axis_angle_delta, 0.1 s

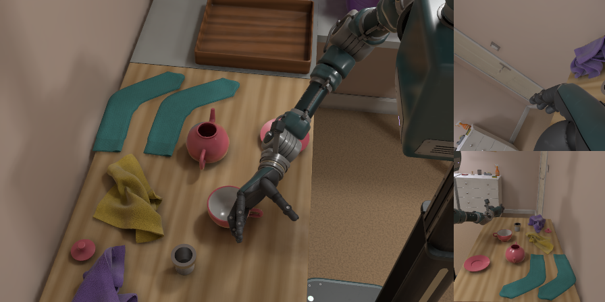R 306 96 211, -40 92 0, 91 40 -8, 96, tips 15 -12 123, 21 106 124, 4 106 125, -13 107 122, -28 104 102. Base. Camera 314 675 1135, 8 -63 -77, -99 -13 0

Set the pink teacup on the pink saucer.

position: 0.6 -1.3 -0.5; rotation: -0.73 0.18 -0.66 9.8
base: 0.0 0.0 0.0
